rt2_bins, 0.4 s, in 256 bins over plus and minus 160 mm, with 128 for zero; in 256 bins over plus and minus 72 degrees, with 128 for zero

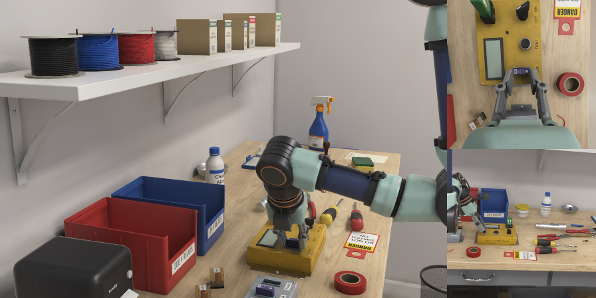R 224 -113 72, 0 -50 -86, -100 0 0, 31. Base. Camera 11 815 517, 36 -90 -26, -93 -37 0

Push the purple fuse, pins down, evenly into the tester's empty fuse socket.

0 128 128 121 128 128 128 255 128 128 128
